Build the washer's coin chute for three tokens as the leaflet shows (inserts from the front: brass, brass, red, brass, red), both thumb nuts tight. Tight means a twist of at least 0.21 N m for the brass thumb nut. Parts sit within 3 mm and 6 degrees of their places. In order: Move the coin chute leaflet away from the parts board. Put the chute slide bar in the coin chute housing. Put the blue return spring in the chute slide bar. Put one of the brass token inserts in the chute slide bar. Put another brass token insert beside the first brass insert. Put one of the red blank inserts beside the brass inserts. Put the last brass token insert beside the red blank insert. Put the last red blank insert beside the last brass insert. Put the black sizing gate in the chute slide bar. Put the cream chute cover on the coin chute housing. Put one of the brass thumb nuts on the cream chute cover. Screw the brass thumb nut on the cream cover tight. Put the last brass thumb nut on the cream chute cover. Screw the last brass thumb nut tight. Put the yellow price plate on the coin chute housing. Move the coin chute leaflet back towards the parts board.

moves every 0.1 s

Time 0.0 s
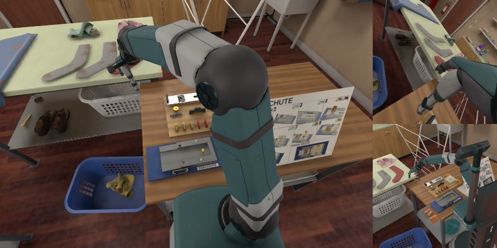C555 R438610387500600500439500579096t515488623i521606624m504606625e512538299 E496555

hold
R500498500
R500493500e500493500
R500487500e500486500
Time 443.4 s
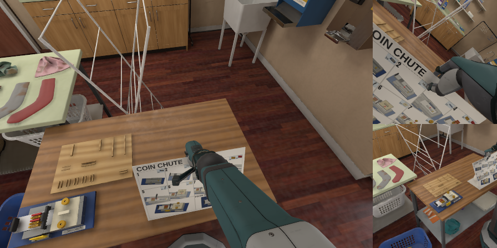C555 R501642311498600498483501599000t517538624i523552625m505552624e525532219 E585555

hold
hold
hold
R500498495
R502494487
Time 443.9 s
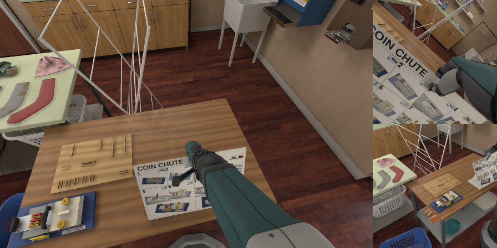C555 R501642311498600499482501598000t515539623i520552625m505552625e525531218 E585555

R503491481
R504490478
R504491477
R504491477
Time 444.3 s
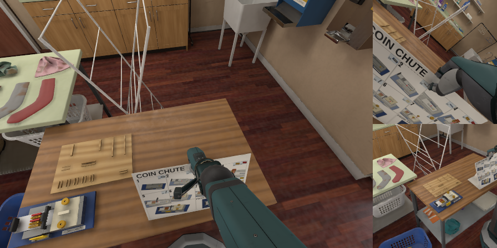C555 R503639302498600500482500598000t515540623i520552625m505553625e527529209 E585555

R504491476
R504492476
R504491476
R504489477
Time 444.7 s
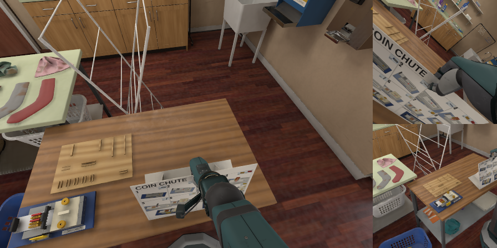C555 R505635292498600500482500598000t515540623i520552624m505552624e529528197 E585555

R503484482
R502479489
R500482496
R500490499
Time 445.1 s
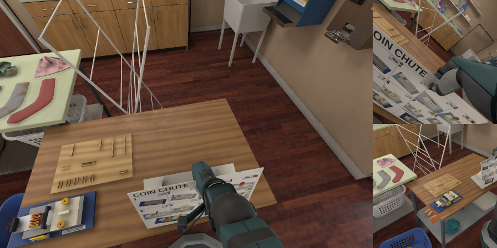C555 R506628287498600500482500598000t515540623i520552624m505552624e531528187 E585555

hold
R500499500500500500500
R500499500
R506499500500502500500
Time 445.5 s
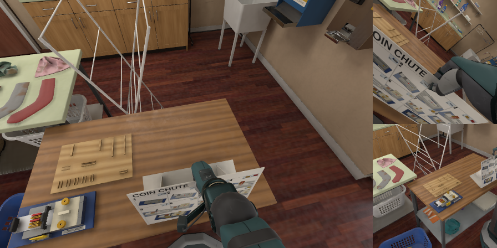C555 R506628287498600500482500598000t515540623i520552624m505552624e531528187 E585555

R516499501500504500500
R526499501500507499500
R532499500500508499500
R534499500500509499500
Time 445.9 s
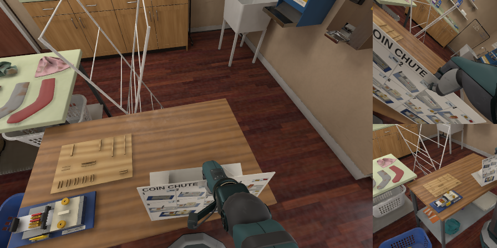C555 R514628287498600500491500600000t515540623i520551624m505552624e531528185 E585555

R535500500500509499500
R536500501500509499500
R536499501500509499500
R534499501500508499500
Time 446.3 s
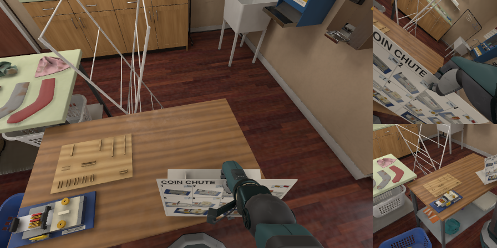C555 R528628287499600500504500600000t515539623i520552624m505552624e529528184 E585555

R531499500500507499500
R524499500500505499500
R513499500500503499500
hold
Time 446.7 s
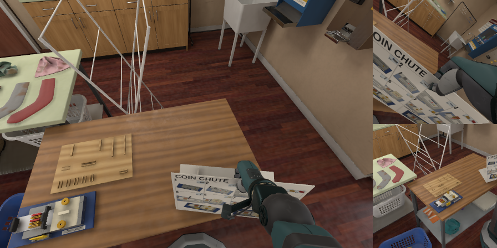C555 R537628288500600500511500599000t515539623i520552624m505552624e529528184 E585555

hold
hold
B497500503
B486500513
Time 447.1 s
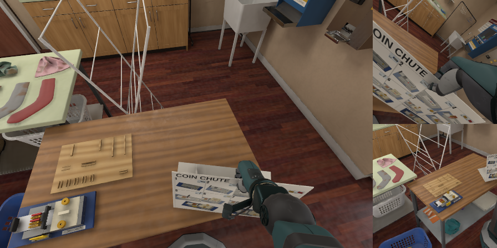C555 R537628288500600500512500599000t515540623i520551624m505552624e528528184 E585555

B471499526
B457499539
B447498547
B441497553
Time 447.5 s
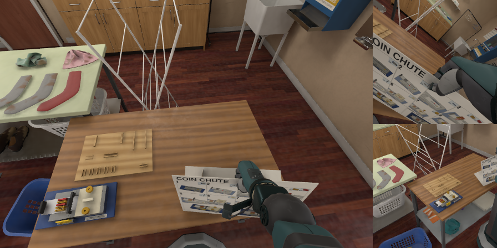C555 R537628288500600500512500599000t515540623i520552624m505552624e529528184 E585555

B439497556
B440497554
Ri500485493m500492496 B447498548
B456498539
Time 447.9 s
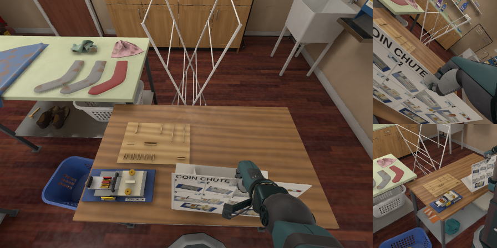C555 R537628288500600500512500599000t515540623i519551624m505553625e529528184 E585555

B470499527
Ri502483492 B485499513
R503499500
hold
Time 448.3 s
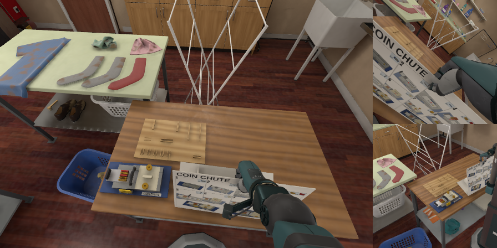C555 R537628288500600500512500599000t515539624i521551624m505552625e529528185 E585555

Ri499486493
hold
Ri496489494
Ri493492496
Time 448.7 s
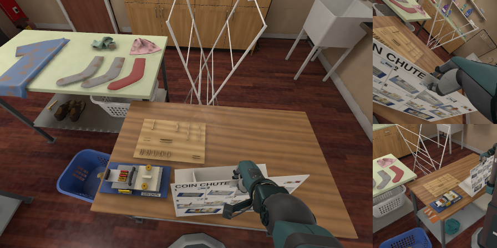C555 R537628288500600500512500599000t515539624i526549624m505554625e529528184 E585555

hold
Ri498487494m500489494
hold
Rt505524489i499484493m501491495
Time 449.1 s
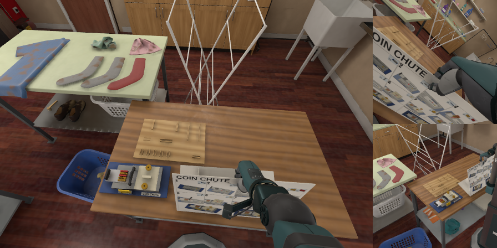C555 R537628288500600500512500599000t514540623i521552625m504553625e529528184 E585555

R501502500 B500500500
R502509499500500499500
R504515502t506524489i502482492
R504516509
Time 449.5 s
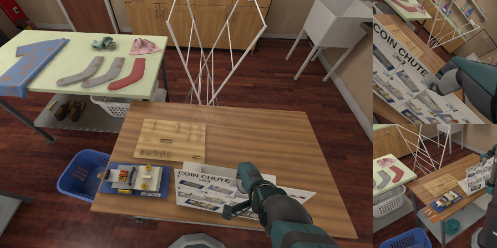C555 R538631288501600500512500599000t514540623i518552625m505552624e529528188 E585555

R503513516
R502510521
R502507523t504524489i499484492
R503506523
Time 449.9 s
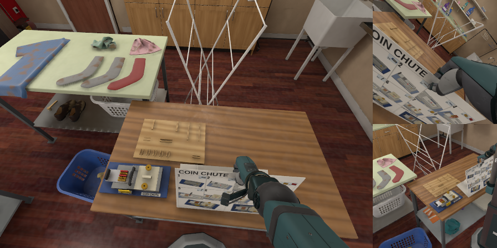C555 R539636296501600499511501599000t515540623i522551625m505553625e530528199 E585555

R503506521i498486493m499491495
R502507519i494489494
R501508518
R501508517i495487494
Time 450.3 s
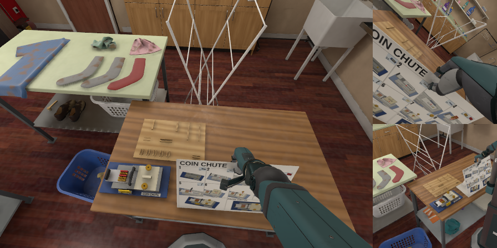C555 R540639304501600499511501599000t516540623i522553625m503554625e532529209 E585555

R502508516501500500500i497484492m501491495
R502508516
R502507513
R500504507i495485493
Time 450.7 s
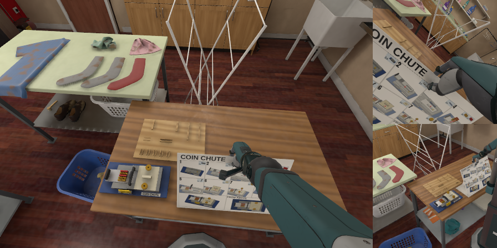C555 R541643311501600499512501599000t517540623i526552625m503553625e533531217 E585555

hold
hold
R499501500
R499502501t501515494i494490496m501495497
